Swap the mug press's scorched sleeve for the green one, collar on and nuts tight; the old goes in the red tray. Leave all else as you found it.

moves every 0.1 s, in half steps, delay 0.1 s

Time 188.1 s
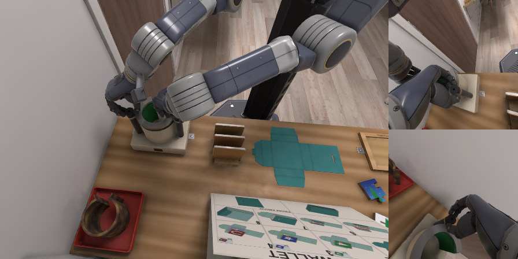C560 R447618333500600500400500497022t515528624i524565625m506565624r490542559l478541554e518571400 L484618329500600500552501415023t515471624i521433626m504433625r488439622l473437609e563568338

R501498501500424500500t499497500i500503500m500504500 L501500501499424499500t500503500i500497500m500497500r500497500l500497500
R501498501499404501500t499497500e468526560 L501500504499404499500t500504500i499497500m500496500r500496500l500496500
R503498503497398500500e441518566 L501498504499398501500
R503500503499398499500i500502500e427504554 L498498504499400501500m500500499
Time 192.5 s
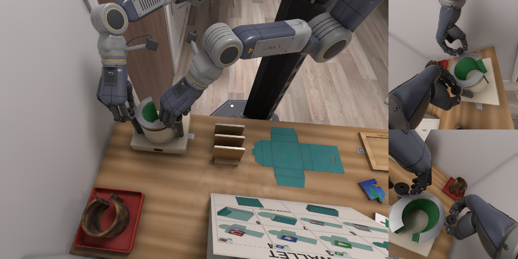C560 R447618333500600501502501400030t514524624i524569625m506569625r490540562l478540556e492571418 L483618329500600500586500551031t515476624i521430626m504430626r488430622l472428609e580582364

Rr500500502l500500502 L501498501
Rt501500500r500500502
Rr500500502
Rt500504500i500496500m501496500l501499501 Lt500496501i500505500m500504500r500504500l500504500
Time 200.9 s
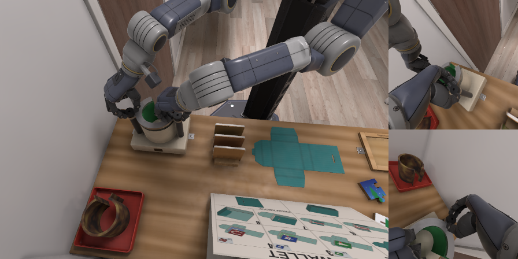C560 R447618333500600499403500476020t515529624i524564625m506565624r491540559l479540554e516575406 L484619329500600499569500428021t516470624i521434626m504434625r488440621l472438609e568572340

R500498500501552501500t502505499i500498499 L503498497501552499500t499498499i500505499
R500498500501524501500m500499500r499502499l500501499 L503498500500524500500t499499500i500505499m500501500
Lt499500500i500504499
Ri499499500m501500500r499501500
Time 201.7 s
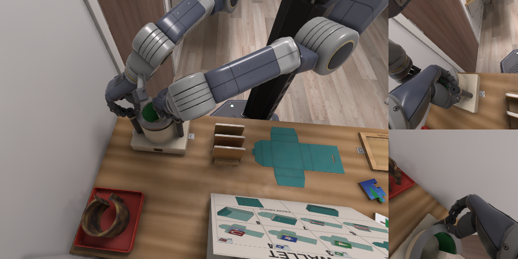C560 R447618333499600500400499494022t515528624i524564625m506565625r490542557l478541552e516572402 L484618329500600500555500417024t515472624i522433626m504434626r488440621l472438609e564568337

R501500501500418497500t500497500i500503500m500503500 L500500503500420500500t501503500i500497500m500497500r500497500l500497500
R500498503500404500500e468522560 L501500501500402500500t500505500i500496500m500496500r500495500l500495500
R501498504499398501500e441512563 L500500503500398500500t500503500
R503500503497398500500e426498553 L500498506500400500500r500498500l500498500
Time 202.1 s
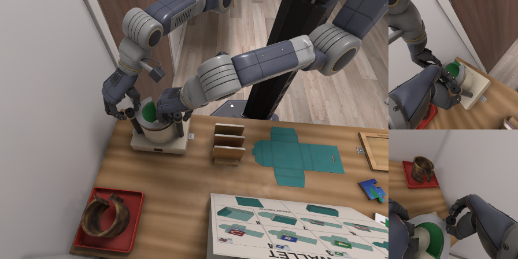C560 R447618333500600501430500429028t515525624i524567625m506568625r490542557l478541552e510577415 L484618329500600500597500476031t516476624i522429626m504430626r487436621l472434609e578579349

R503498503499400499500t500499500i500501500m500501500r500499502l500499502e417484537 L498498504500402500500r500496500l500496500e520518566
R501498504499404499500r501497504l500499504 L497500503499406499500i499500499r500495500l500495500e500510568
R501500504499414499500i500502500r500499506l500499503 L500502503499416499500i499501499m500501499r500495500
R501498501499432499500l501498503 L500500503497434500500
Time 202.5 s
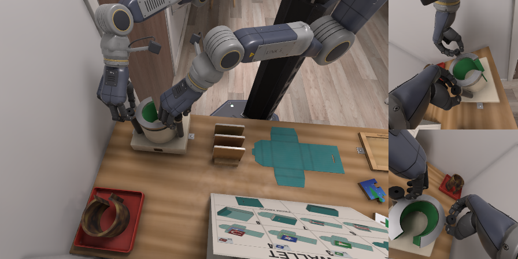C560 R447618333499600500494500400029t515524624i524568625m506569625r490540561l478540555e495573419 L483618329500600500589500545032t516476624i521429626m504430626r487431621l472429609e581582361

R503496500499464499500m501501500r500501503l501499503 L501500501497464500500
R503498500499488499500r500500502 L503500503500488500500
R504498502r500500502
Rr500500502l500500502
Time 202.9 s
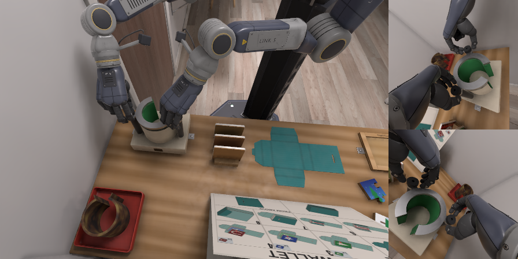C560 R447618333500600500511500401031t515524624i524569625m507570625r490541564l479539558e491570417 L483618329500600500581500559031t516476624i521430625m504431625r487430621l472428609e580582363

L501498501
Rt500501500 Lt499499500i500501500r500501500l500501500
R503500500500502500500t500505500i500496500m500496500 L501500501500502500500t499495500i500505500m500504500r500505500l500505500
R503500500500504500500 L503500500500504500500
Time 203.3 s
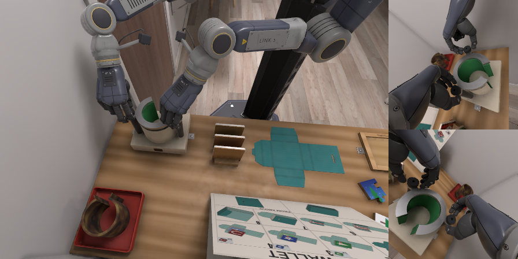C560 R447618333500600500510500401029t515525624i524569625m507569625r490541566l478539559e491570417 L483618330500600500581500559029t515475624i521431625m504431625r487431621l472430609e580582363

R503498500500504500500t500504500i500496500m500496500 L503498500500504500500t500495500i500505500m500504500r500505500l501505500
R503498500500504500500t500499500 L503498500500504500500t500499500i500501500m500499500r500505500l501504500
R503498500500516500500t501506498i499498499m500498499r500500499l501501499 L503498500500516500500t501493498i500503499m501500500
R503498500500534500500t501513496i499495498m499495498r500500497l501501498 L503498500500532500500t501488496i500506498m500501499l500502500
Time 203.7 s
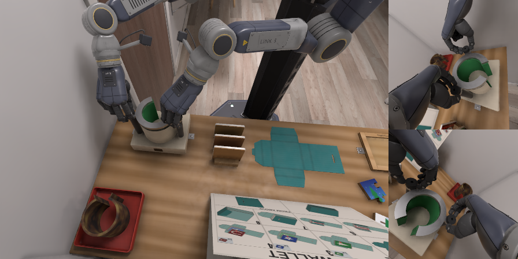C560 R447618333500600500504500400023t515527624i524565625m507566625r490541566l479539559e493571418 L483618330500600500585500553024t515473625i521434626m504434625r487438622l473435609e581582362

R503498500500556500500t502517495i499493498m499494497l501500497 L503498500500556500500t501485496i500508498m500503499
R504498499501580501500r500500497l501500497e561528498 L503498500500580500500t500485496i500508498m500503499e502496455
R503498497501594501500m500494498r500500497e580524477 L503498500501596501500i500509497
R500498497501600501500r500500497l500500498e579512462 L503498497501600501500t501484495i500510497m500504499r500501500l500502500
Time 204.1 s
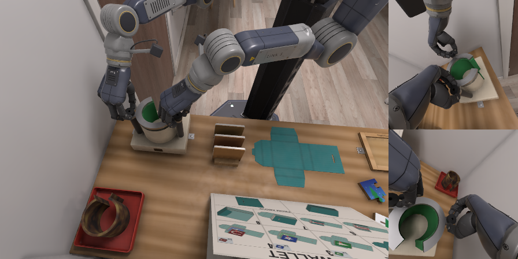C560 R447618333501600500450500414020t514529624i524564625m506565624r490541562l479539556e505577418 L484619330501600500600499499021t516470624i521434625m504434625r487439621l473436609e580581354

R499498499501602501500r500500497l500500498e571498447 L503498497501602501500m500505499
R500498500501600501500r500500497l500500498e552486441 L501498499501600501500t500485496
R501498499501596501500 L501498499501594501500i499511497
R500498500501580501500r500501497l500501498 L503498500500580500500
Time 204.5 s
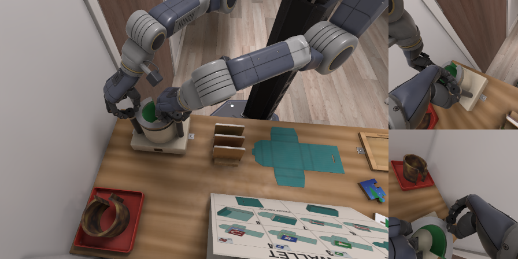C560 R447618333501600500407501463020t514529624i524564625m506565624r490540559l479539554e516576409 L484619329500600500578500438021t516470624i522434625m504435625r487440621l473438609e572576345

R500498500501560501500 L503498500501560499500
R501498501501534501500 L503498500501534499500
hold
Rt506516496r499501499l500501499 Lt497486495
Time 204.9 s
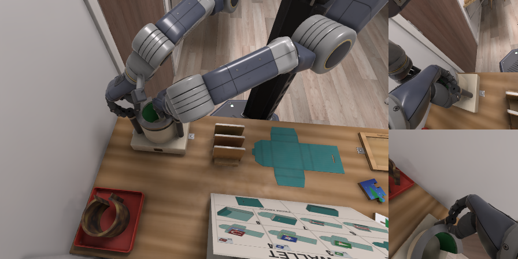C560 R447618333500600499400500500020t512529623i524563625m506565625r490541557l479540552e516572401 L484619329499600500550501413020t518469624i521433626m504435625r487440621l473438609e562567338

R500498503
hold
Rt506515496r500501499 L503498503t496487496
Rt503507498i499498499m500497499 Lt498494498i500506498m500502499
R501498501500498500500t499500500i500501500m500501500r500499500 L504498502499498499500t501500500i500499500m500499500
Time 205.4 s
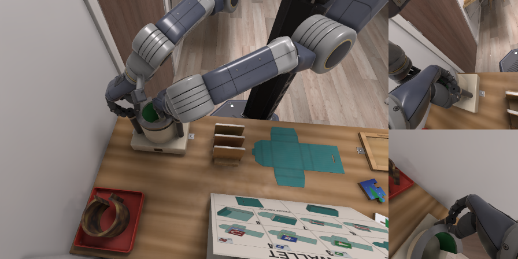C560 R447618333500600500400500500020t513529624i524564625m506565625r490543556l478541551e516572401 L484619329500600500550501414021t517470624i521433626m504435625r487440621l473438609e562567338

R501498501500484500500t500498500i500502500m500502500r500499500 L503498500499484499500t500501500i500498500m500498500r500498500l500498500
R501498501500468500500t500497500i500503500m500503500 L501498501500468500500t500503500i500497500m500497500r500496500l500496500
R503498503500450500500 L503498503500450500500t500503500i500497500m500497500r500496500l500496500
R503498503500434500500m500501500 L501500504500434500500t500503500i500498500m500498500r500497500l500497500
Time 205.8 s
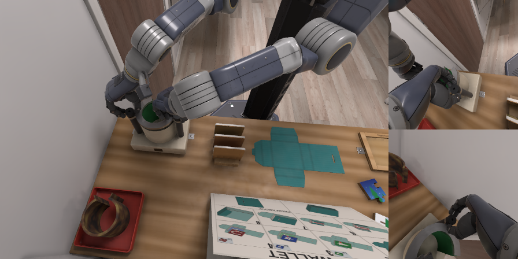C560 R447618333500600500402500482026t512526624i524566625m506568625r490542556l478541551e516573403 L484618329500600500565500424026t517472624i521430626m503432625r487437621l473436609e565570339

R501500501500426500500t501499500i500501500r500499502l500499502 L500500506500426500500
R501500501499422499500t502499500i500502500m500501500r500499506l500499503 L500498503500424500500t499502500i500501500r500494500l500494500
R500498503497426500500i500502501r500499505l501497504 L500498503499428501500t498502500r500495500
R500498503499432501500l501499505 L500500503499434501500
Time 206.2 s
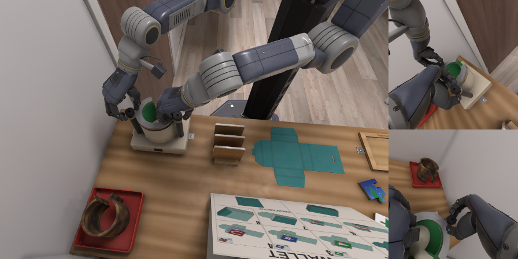C560 R447618333500600500427501432028t514525624i524568625m506569625r490540560l478540553e515577411 L484618329500600500596500471030t517474624i521429626m503431625r487432621l472431609e576578349

R501498501499452501500r500500502 L501500501500452500500
R501498501499480499500m500500501r500500502 L501498501i500501500
R503498500r500500502l500500502 L501498501500496500500
R503498500500500500500r500500502
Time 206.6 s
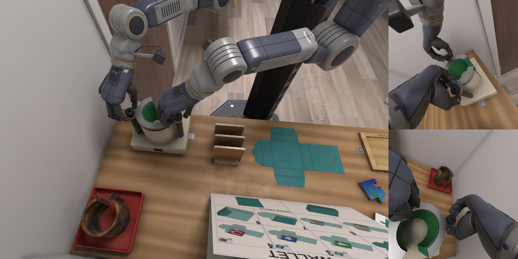C560 R447618333500600500449500414030t514525624i524569626m506569625r490540563l479539558e511577413 L483618329500600500600500499030t516475624i521430626m503431625r487430621l472428609e581581354

Rt501499501r500500502l500500502
Rr500500502
hold
Rr500500501
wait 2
R501498501500502500500t500506500i500494500m500494500 L501498501500502500500t499496501i500506500m501505500r500505500l500505500
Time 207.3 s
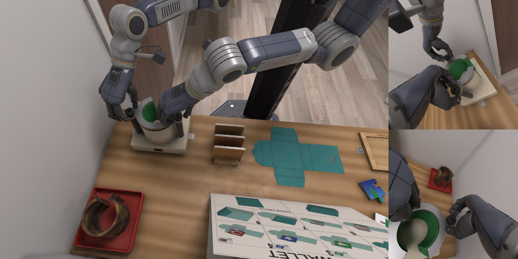C560 R447618333500600500449500414031t515524625i524569626m506569626r490540566l478539560e511577413 L483618329500600500600500498030t516475624i521431626m503431625r487430621l472428609e581581354

R501498501500504500500 L503498503500504500500
R501500501500504500500t500506500 L503500503500504500500t500496500m500505500r500505500l500505500
R501500501500508500500t500506498i499498499m500498498 L501500501500508500500m500500499r500506500l500506500
R501500501500522500500t501513496i499496498m500495497r500500497l501500497 L503500500500522500500t501491497i499506498m500501499
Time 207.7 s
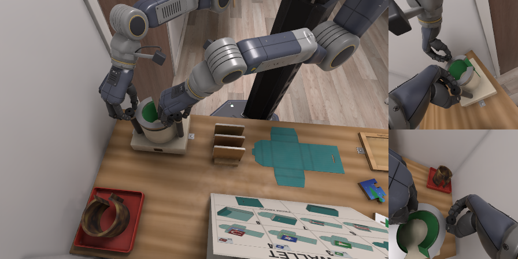C560 R447618333500600500446500416023t515527625i524564626m507565626r490540566l478539560e512577413 L483618330500600500600500495024t515473625i521434626m504435625r487435622l472434609e580581354

R501500501500540500500t502517495i499494498m499493497 L503500500500540500500t501484496i499509497m500502499
R501498501501564501500t502511497i499496499m499494498r500500497 L503500500500564500500t501484495i499511497m500503499
R500498500501580501500i499496499r500500497l501500497 L503498500500580500500t500490498i500509498r500501500l500501500
R500498500500576500500t504511497i499495498m500493497 L503498500500576500500t498489497i500510497
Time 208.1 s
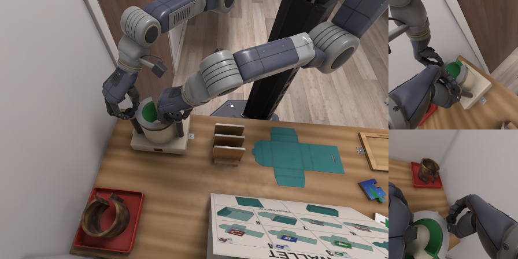C560 R447619333500600500419500442020t513530624i524564625m506566625r490540563l479539557e515577412 L484619329500600500591500458020t518470624i521434626m504435625r487440622l472438609e576579349

R500498500499562501500t506512497r500500497 L503498500500560500500t496488496i500512496m501503499
R501496501500536503500t507514496i499494498m500493497r500500497l500500498 L501498501500534500500t495486495m501504499
R501496501t509516496l500500498 L503496503500512500500
R501496501500502500500r500501497l500500498 Lt493487496
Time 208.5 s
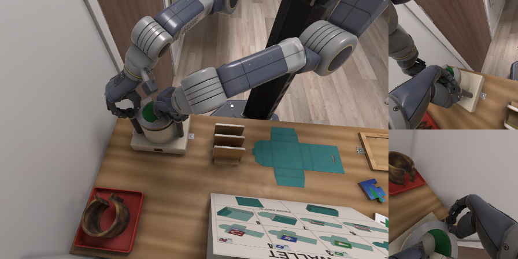C560 R447619333499600500403499475020t511529624i524563624m506565625r490540559l479539554e517575406 L484619329500600500570500428020t520469624i521434626m504436624r487440622l472439609e568572341

Rm499492498l500501498
R501496501500504500500t510516495 L503498503500502500500
R501496501500514500500 L504498502500514500500t492487496
R501498501500524500500r499501499l500501499 L503498500500524500500
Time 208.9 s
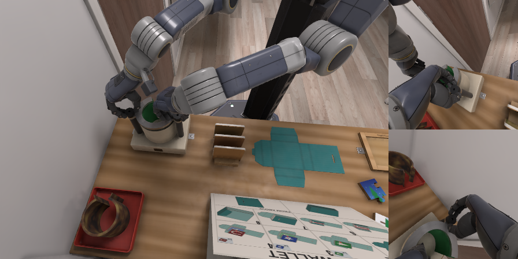C560 R447618333500600500402500479019t512529624i524563625m506565625r490541557l479540552e517575405 L484619329500600500567500425020t519470624i521434625m504436625r487440622l472439609e567572341

R500498500500528500500 L503498500500528500500
R500496500500528500500 L503498500500528500500
R501498501500520500500t510516495i498494498r500502499l500501500 L501496499500520500500t492487495i500511497
R501498501500512500500 L499498499499512501500
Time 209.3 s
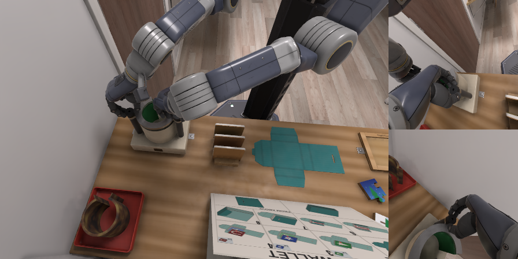C560 R447618333500600500400500496020t512529624i524563625m506565626r490542556l478541551e516572402 L484619330500600500553500415019t518469624i521435625m504435625r487440622l472439609e564568338

L500498500499506501500
Rt511516495m500492496 Lt491488496i499510498m501506498
hold
hold
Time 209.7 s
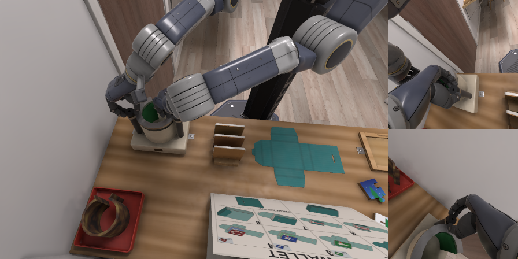C560 R447619333500600500400500499020t512529624i524563624m506565625r490543556l478542551e516572401 L484619330500600500550500413019t518469624i522436625m504435625r487440622l472439609e563567337

hold
Rt512516495i498493498
hold
R499496501
hold
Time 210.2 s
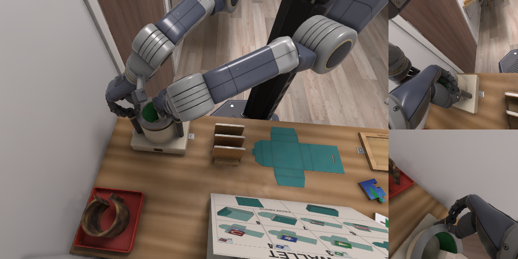C560 R447619333500600500400500499020t513529624i524564625m506565625r490543556l478542551e516572401 L484619330500600500550500413019t518469624i522436626m504435625r487440622l472439609e563567337

hold
R501496501500500500500t508513497i498495499m500494498 L499498499500498500500t493490497i500506498m500505498
R501496501500496500500t503504499i499498499m500498499 L499498499500494500500t498497499i500502499m500502499
R501496501500480500500t500499500i500501500m500501500 L500498500499480501500t500501500i500499500m500499500r500499500l500499500
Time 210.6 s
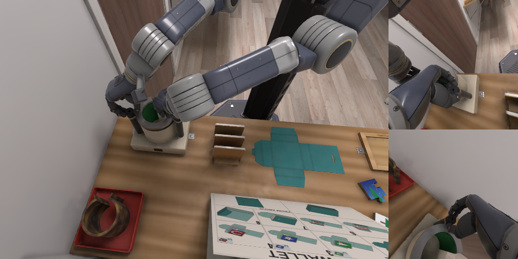C560 R447618333500600500400500498020t513529624i524564625m506565625r490543556l478542551e516572401 L484619330500600501551501414019t518470624i522436626m504435625r487440622l472439609e563567337

R501496501500460500500t500498500i500502500m500502500 L500498500497458500500t500502500i500498500m500498500r500497500l500497500
R501496501499432501500t500497500i500503500m500503500 L500498500497430500500t499503500i500497500m500496500r500496500l500496500
R500498503500410500500e480524554 L499498501499410501500t499504500i500497500m500496500r500496500l500496500
R501500504499400499500e451516559 L500500503500400500500i499498500m500498500r500497500
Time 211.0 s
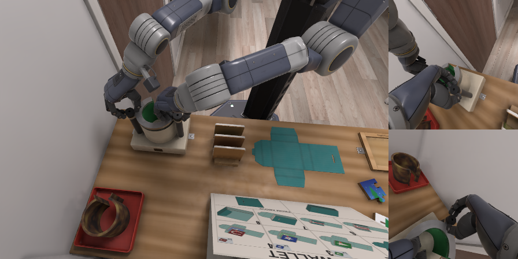C560 R447618333500600500409500458026t513526624i524566625m506568625r490543556l478542551e516575407 L484618329500600500581500442026t518472624i522433626m504432625r487437622l472435609e570574343

R503500503499398499500e433504554 L500500503500398500500t500501500
R503500503497400500500t501499500i500501500r500498502l500499502e421490544 L498498504500400500500e532522558
R500500503499402499500m500501500r500499504e417476525 L498498504499402501500t499501500i500498500r500495500l500494500e510512564
R500500506499410499500i500502500l501498505 L500500500497412500500t498501500i500499500
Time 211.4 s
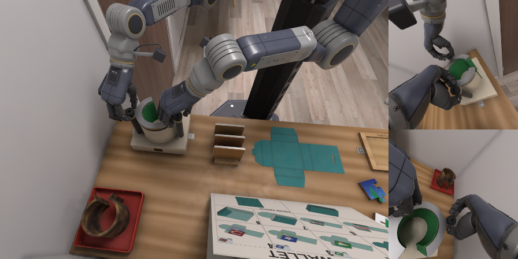C560 R447618333499600501472501404029t514525624i524568625m506569625r490542557l478541552e499575420 L483618330500600500597500525029t518474624i521431626m504430625r487434622l472433609e581582359

R501498504499426499500r500499506l500499504 L500500500499426499500e489500529
R501498501499452499500l500500503 L503500500500452500500t498501500
R501498501499480499500t501500500r500500503l500500503 L503500503500480500500
Rr500500502
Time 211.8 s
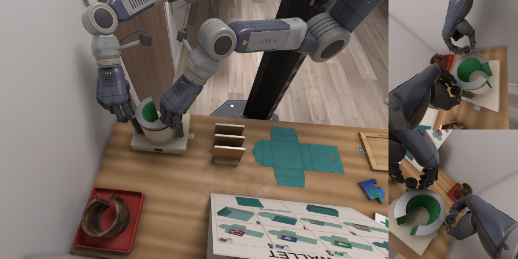C560 R447618333499600500510500400030t514524624i524569625m506569625r490541563l478540556e492571418 L483618330500600500581500558030t516475624i521430626m504430625r487430622l472428609e580582363

Rr500500502 L501498501
hold
Rr500500502l501500501
R503500500r500499501
Rl501499501
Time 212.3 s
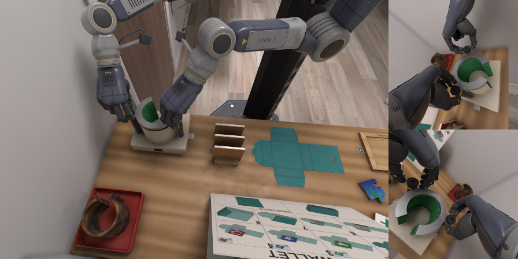C560 R447618333500600500510500401030t515524624i524569625m506569625r490541566l478540559e491571418 L483618330500600500581500559031t515476624i521430626m504430625r487430622l472428609e580582363

R503500500
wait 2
Ri500501500 Li500502499r500501500l500501500
Rt500504500i500497500m500496500 L503498500500502500500t500496500i500506499m500505500r500505500l500505500
R504498502500502500500 L503500500500504500500i500506500
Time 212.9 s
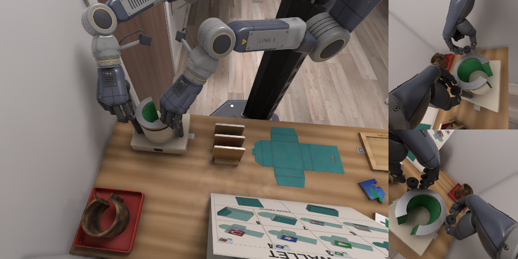C560 R447618333500600500510500401030t515524624i524570625m506569625r490540566l479539559e491571418 L483618330500600500581500558030t515476624i521431625m504430625r487431622l472428609e580582363

R504498502500504500500m500496500 L503500500500504500500m500505500r500505500l500505500
R503498500500508500500t500498500i500497500m500496500 L504498502500508500500t500499500i499500500m501500500r500504500l500505500
R503500500500522500500i500497501m501500500 L504498502500522500500t500494499i499502499m500500499
R503500500500540500500m500501500 L503500500500540500500t501488497i499506498m500502499
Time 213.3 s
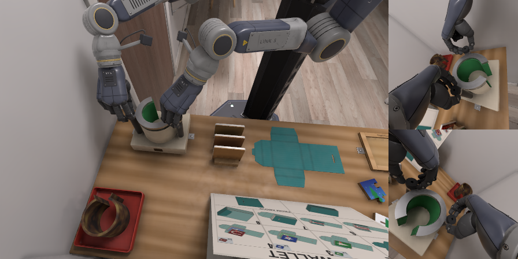C560 R447618333500600500504500400024t515526624i524566625m506565626r490540566l479539559e493572419 L483618330500600500585500553024t515473624i521434626m504435625r487437622l472435609e580582363

R504498502500562500500t501503500i499501500m500498499 L504500502500562500500t501487497i500507498m500503499
R501498501501578501500t501510498i499498498m499494498r500501498l500500498 L504498502500578500500t500487496i500507498
R500500500501584501500t501516496i499495498m499491497r500500497l500500497 L503498500501584501500i500509498m500503499
R501500499500586500500t501515496i499494498m500491497l501500497 L503500500501586501500t495487496i500511497m500506498r500502500l501502500
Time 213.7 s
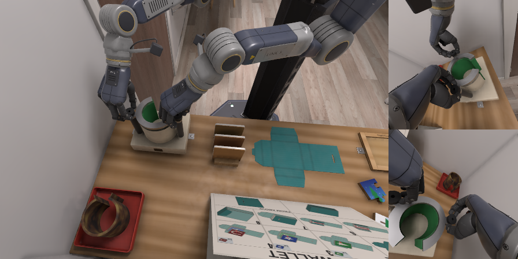C560 R447618333500600500463500407023t515528624i523565625m506566625r490540566l479539559e500576421 L484618330501600500599499514021t519469624i521434625m504435625r487438622l472437609e580582360

R500498500500588500500t503512497i499495499r500500497l501501497 L503498497499586501500
R499498501501586501500t505510498i499497500m500492498r500500497 L503498497500586500500t492489497m501506498r500502500
R500498500501576501500t507511497i499496499m499492497l500500498 L502498496500576500500t490489497
R503498500500562500500t508513497i499494499m499491497r500500497l500500498 L502496493501560501500
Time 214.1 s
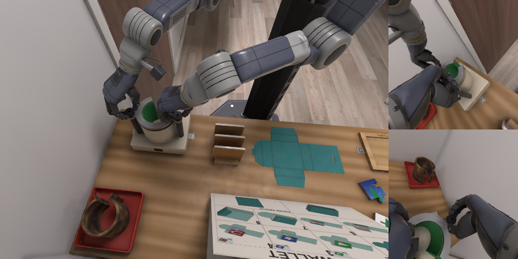C560 R447619333500600500411500455020t511529623i524565625m507565625r490540561l479540555e506576415 L484619330500600500583500445016t522467623i521437625m503436625r487440622l473438609e569575348

R503498497500536500500t508514496i499493498m500493497l500500498 L500496494501534501500t488490496i500507498m501506498
R503498497m500494498r500501497l500501498 L499496493499512501500
Rt510514497l500501498 Lt487491497i500505499m501507498
hold
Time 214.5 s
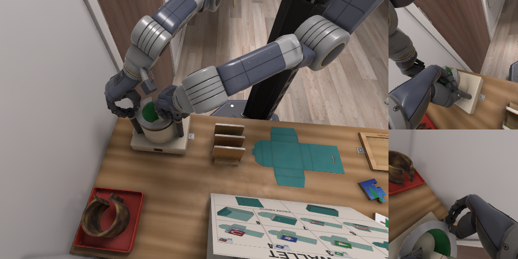C560 R447619334500600500403500476019t510530623i524565625m506563625r490540558l479540553e506575412 L484619331500600501569500428014t522466623i521439624m504435625r487440622l473439609e566573345

R503498497500502500500t511514496r499501499l500501499
R503498497500512500500 L499498493499510501500
R503498497500524500500t512514496i498492497 L499498493499524501500t488492497i499503499m501508497
R502498496500528500500t513514496r500501499 L499498493499528499500t488494497m501507497
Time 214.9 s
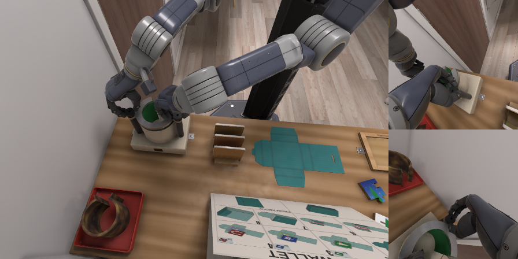C560 R447618334499600500402499482018t510530623i524565625m506563625r490541557l478541551e506574410 L484619331500600501565501424013t522465623i521439625m504435625r487440622l473439609e565571344

R502498496500528500500 L497496491499526499500t488496498i500502500m501505498
R502498496499520499500 L499496493499520501500i500502499
R502498496499510499500 L497498494499510501500t487495498i500503499m501508497
R502498493500504500500 Lt487494498
